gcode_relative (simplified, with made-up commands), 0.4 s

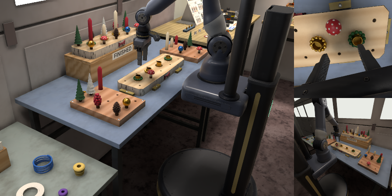R 403 119 132, 0 0 -100, -16 99 0, 60. Base. Camera -281 1282 680, 42 -76 -49, -86 -50 4

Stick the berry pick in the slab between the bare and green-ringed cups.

G91 G1 X2.0 Y95.7 Z1.7 A-0.1 B0.3 C-2.6 S50.5
